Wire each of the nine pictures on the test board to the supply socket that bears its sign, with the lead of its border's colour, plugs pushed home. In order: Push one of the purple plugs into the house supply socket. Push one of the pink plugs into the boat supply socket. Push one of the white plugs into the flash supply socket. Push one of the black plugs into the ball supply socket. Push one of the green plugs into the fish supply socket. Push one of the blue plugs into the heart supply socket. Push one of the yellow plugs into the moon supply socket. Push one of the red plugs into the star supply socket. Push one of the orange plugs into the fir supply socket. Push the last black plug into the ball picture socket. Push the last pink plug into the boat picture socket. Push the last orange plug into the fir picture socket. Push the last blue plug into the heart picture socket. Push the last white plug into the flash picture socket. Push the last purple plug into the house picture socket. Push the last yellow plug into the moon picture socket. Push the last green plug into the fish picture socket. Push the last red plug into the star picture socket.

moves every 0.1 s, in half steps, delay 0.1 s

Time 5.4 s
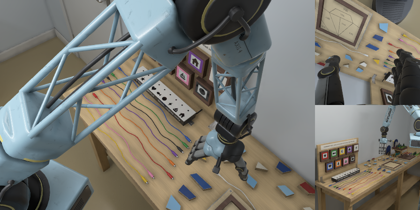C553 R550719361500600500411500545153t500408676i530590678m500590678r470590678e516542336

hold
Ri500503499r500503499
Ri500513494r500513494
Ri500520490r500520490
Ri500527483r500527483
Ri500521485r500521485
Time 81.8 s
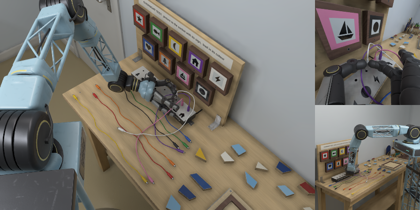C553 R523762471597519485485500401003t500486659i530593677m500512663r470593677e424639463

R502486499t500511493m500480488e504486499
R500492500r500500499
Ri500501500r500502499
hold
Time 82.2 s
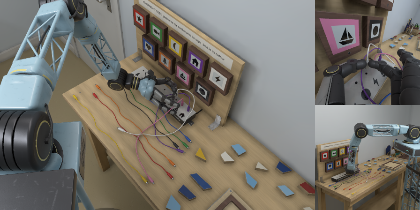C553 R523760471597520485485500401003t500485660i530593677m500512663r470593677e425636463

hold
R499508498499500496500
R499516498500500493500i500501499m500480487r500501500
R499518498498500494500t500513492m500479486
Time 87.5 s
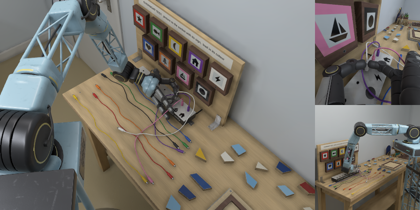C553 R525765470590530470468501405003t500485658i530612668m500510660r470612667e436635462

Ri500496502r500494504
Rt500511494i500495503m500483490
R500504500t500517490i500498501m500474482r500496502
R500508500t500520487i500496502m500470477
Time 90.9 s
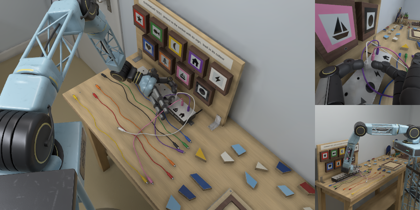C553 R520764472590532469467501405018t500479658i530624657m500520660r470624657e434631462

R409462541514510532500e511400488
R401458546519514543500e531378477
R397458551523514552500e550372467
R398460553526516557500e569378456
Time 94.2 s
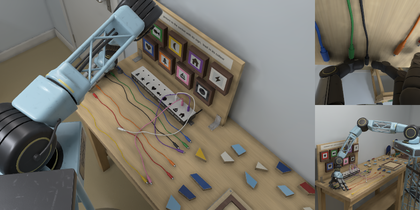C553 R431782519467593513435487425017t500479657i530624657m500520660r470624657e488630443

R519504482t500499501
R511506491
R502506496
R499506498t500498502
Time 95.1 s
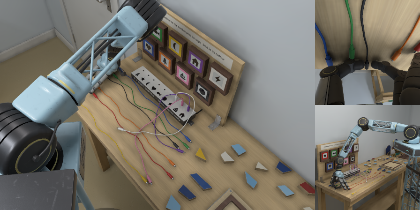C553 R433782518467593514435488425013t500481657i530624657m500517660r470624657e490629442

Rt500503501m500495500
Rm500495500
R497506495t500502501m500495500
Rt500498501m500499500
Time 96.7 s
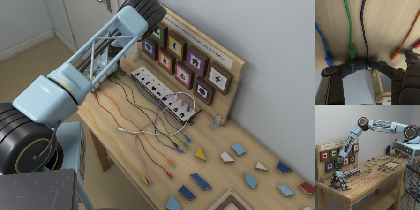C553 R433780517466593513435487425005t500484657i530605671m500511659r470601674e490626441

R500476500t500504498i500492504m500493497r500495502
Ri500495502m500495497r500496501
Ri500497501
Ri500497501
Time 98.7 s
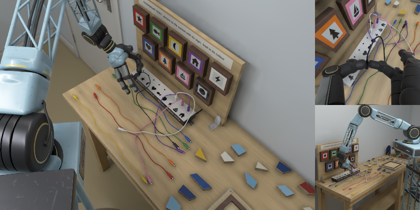C553 R486748488572566479465510407004t500485658i530595676m500512661r470595676e428599457

R613520464476494456500e488604529
R610532468480496463500
R595540473483496471500
R571542480488498479500
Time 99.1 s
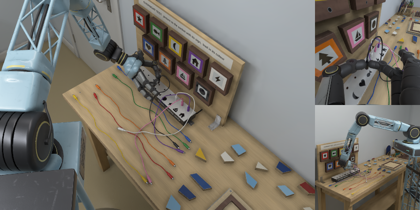C553 R509752481588540473470504405004t500485658i530595676m500512661r470595676e428619462

R546540486494498487500
R523534492t500519486i500499500m500471479
R509524496t500517487m500473481r500499501
R502512499t500514490i500496502m500478486r500496502
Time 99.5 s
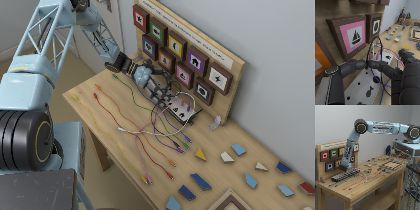C553 R517759479591532473471502404004t500485658i530594676m500512661r470595676e429629463

R500504500t500511492i500495502m500483490r500494502
Rt500510493i500498501m500485491r500497501
Ri500501500r500501499
hold
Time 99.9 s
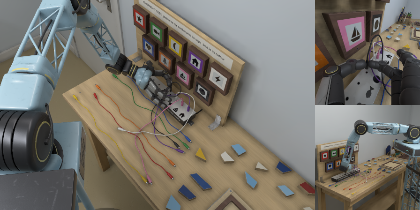C553 R517760479591532473471502404004t500484658i530591678m500512661r470590678e429630463

Ri500502499r500503499
R500504500497502499500
R500514500497504499500
R502522499496506501500
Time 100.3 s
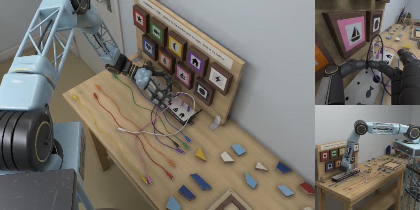C553 R517761479591532472470501405004t500484658i530593677m500512661r470593677e429632463

R502522499497504499500
R502516499
R500514500
R500510500
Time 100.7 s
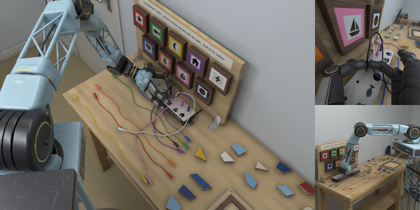C553 R517765479590531469468500405004t500484658i530593677m500512661r470593677e430636463

R500510500i500501500m500484491r500501500
R500510500t500513493m500479487
Rt500515491m500476484
Rt500517490m500473481
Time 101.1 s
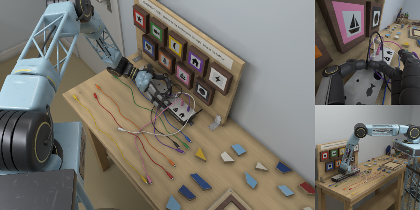C553 R517766479590531469468500405004t500484658i530594677m500512661r470595677e430637463

Rt500518488m500470478
Rt500520486m500468475
R497506499
R496510501
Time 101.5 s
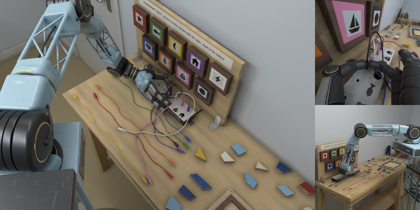C553 R517766479590531470468500405004t500485658i530594677m500512661r470595677e430637463

R496516501
R497520499
R502516499
R505510497
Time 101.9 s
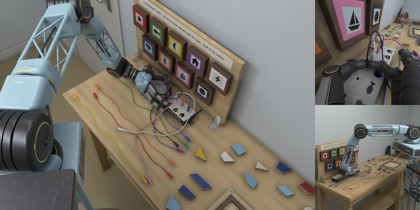C553 R517768479590531469468500405003t500485658i530594677m500511661r470595677e430640463

R505506497
R503502498
R502498499
hold
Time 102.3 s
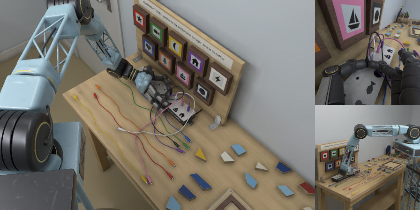C553 R517768479590531470468500405003t500485658i530594677m500511661r470595677e430639463

hold
Rt500521486m500468476
R502500499t500517489i500506497m500474481r500506497
Rt500506495i500517491m500490492r500517491
Rt500496499i500522487m500505498r500523486
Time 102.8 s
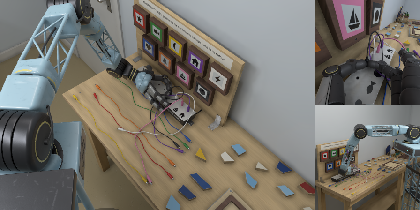C553 R517768479590531470468500405004t500484658i530605671m500511660r470606671e430639463

R503498498t500494500i500519487m500508499
R503494498499500498500t500493500i500515489m500510500r500512490
R502492499501500497500t500496500i500510492m500506501r500509492
R502492499501500497500m500502501
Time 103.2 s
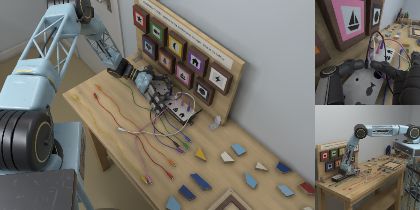C553 R517767478590530469468500405018t500479658i530623658m500520660r470621660e430639463

hold
Rm500499500
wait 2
R504498499t500504500m500497500
R507494500t500505500m500495500
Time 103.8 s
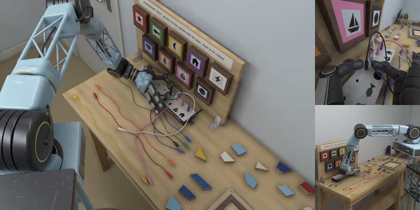C553 R518767478590530470468500405017t500479658i530625657m500519660r470624657e430639463

Rm500495500
Rt500504500m500495500
Rt500503500m500495500
Rt500503500m500495500
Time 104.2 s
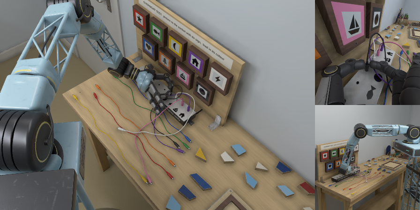C553 R518766478590530470468500405007t500483658i530625657m500513660r470624657e430638463

Rt500504500m500495500
Rt500500499m500499500
Rt500508495i500497502m500487492r500497503
R500500500t500515490i500494505m500476483r500495505
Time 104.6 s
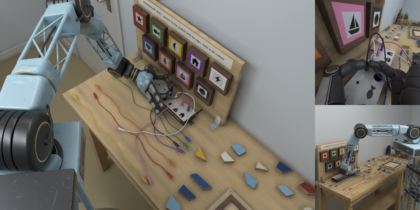C553 R518766478590530470468500405003t500484658i530624658m500511661r470624657e430638463

R497500499t500520487i500493506m500469476r500493506
R496500501t500519487i500492506m500471478r500492506
Rt500516490i500492506m500475483r500492506
Rt500515491i500492506m500478485r500492506
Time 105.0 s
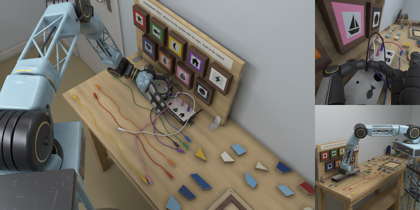C553 R518766479590530470468500405002t500485659i530615665m500510661r470615665e430638463

Rt500516489i500492505m500475482r500492505
Rt500518488i500492505m500472480r500492505
Rt500521485i500492505m500468475r500492505
Ri500492505r500492505
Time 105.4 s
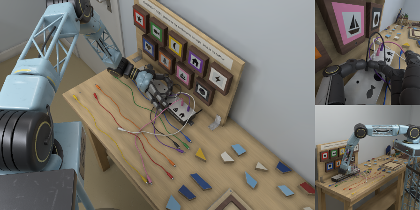C553 R518766478590530469468500405002t500485659i530605671m500510661r470605671e430638463

Ri500493504r500493504
Rt500522485i500496502r500496502
hold
Ri500498500r500498500
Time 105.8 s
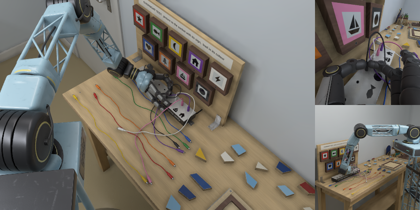C553 R518766479590530470468500405002t500485659i530597675m500510662r470597675e430638463

hold
Ri500497501m500467474r500497501
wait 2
R496506501
R496510501
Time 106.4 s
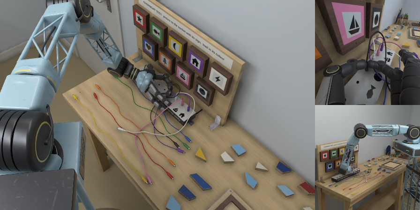C553 R518766479591530469468501405000t500486659i530595676m500509661r470595676e430638463

R496514501500500500500e508512502
R498516501e509512499
R500514500
R499512498
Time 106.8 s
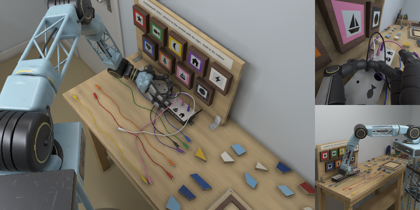C553 R518766479591529469468501405000t500487658i530595676m500510661r470595676e431640463

R497508499
R497504499
hold
R496504501
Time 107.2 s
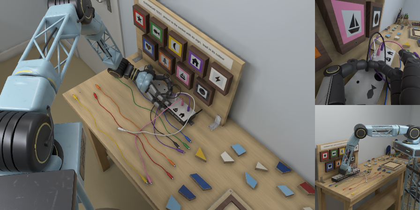C553 R518766479591529470468501405000t500487658i530595676m500509661r470595676e431639463

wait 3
R494504502
R496510501
R497516499
R497518499
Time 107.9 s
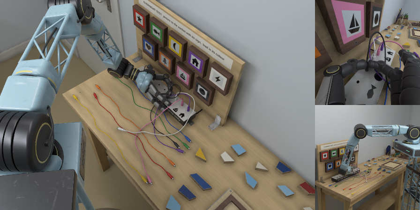C553 R518766479591529470468501405000t500487658i530595676m500509661r470595676e431640463

R497516499
R497510499
R496504501
hold
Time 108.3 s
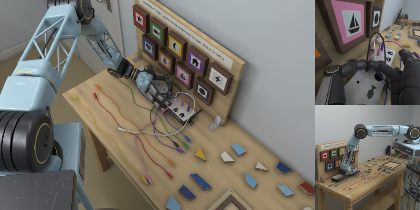C553 R518766479591529470468501405000t500487658i530595676m500509661r470595676e431639463

hold
Rt500520486m500468475
Rt500514490i500507496m500477482r500508496
Rt500502496i500517491m500494493r500517491
Rt500493500i500522487m500508498r500522487
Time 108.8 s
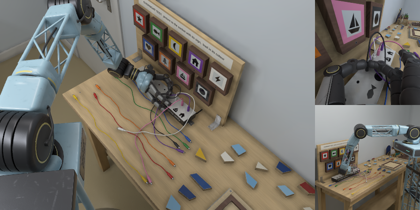C553 R518766479591529470468501405000t500486658i530599674m500509661r470599674e431639463

R496504501t500492500i500519487m500510499r500519487
Rt500492501i500514489m500510500r500513490
Rt500496500m500505501r500508493
R502498499t500499500
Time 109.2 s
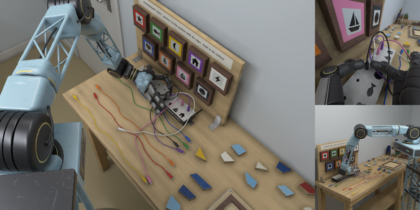C553 R518767479591530470468501405017t500479658i530622659m500519660r470622659e430639463

Rm500499500
Rm500499500
R499498498
R497498499
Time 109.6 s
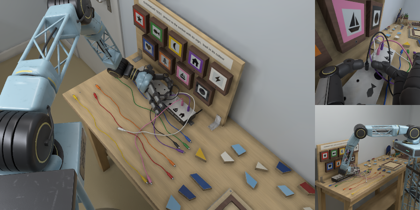C553 R518767479591530469468501405018t500478658i530624657m500519660r470625657e430639463

R494496502
R484492506
R473486510
R454480518504502507500
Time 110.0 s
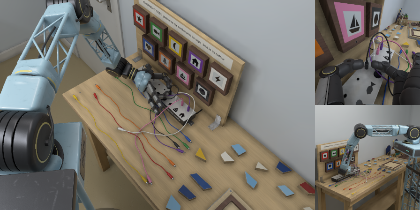C553 R515765480591530470468501405017t500478658i530624657m500519660r470625657e429638463

R437472525507504514500
R421464536514508529500
R412458541521510539500
R407456547528514549500e521364477
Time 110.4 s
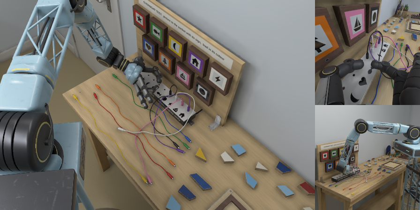C553 R497758487580552470463504407017t500479658i530624657m500519660r470625657e428620462

R407460547530516557500e535368470
R409466551533516560500e567378460
R418476550534516562500e593400455
R425488550535518561500e603422453
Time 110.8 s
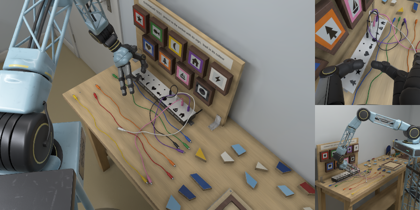C553 R480753496554581477452507413017t500479658i530624657m500519660r470625657e438597455

R426498551537518559500e609446454
R422504552537518559500
R423508554539518558500
R421518555539520556500
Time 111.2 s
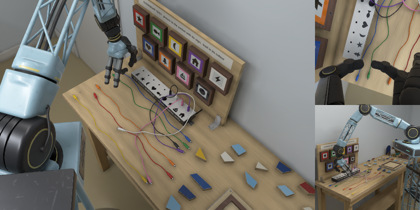C553 R461754509512599498437506423017t500479658i530624657m500519660r470625657e458589447

R421532555536522555500
R424546552531522551500
R437554546527520544500
R453554534520516534500
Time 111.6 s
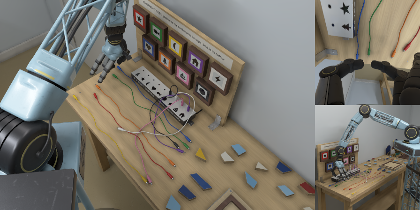C553 R446763519482597518425499434017t500479658i530624657m500519660r470625657e477600443

R467546522514512524500
R482530509509506513500
R493516504504502507500
hold
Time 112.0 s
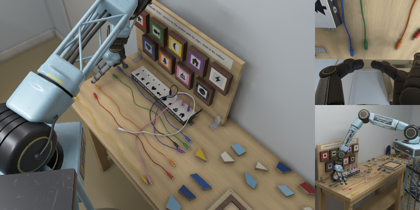C553 R442768522475594523423496436017t500479658i530624657m500519660r470625657e484609442

hold
hold
hold
hold
hold
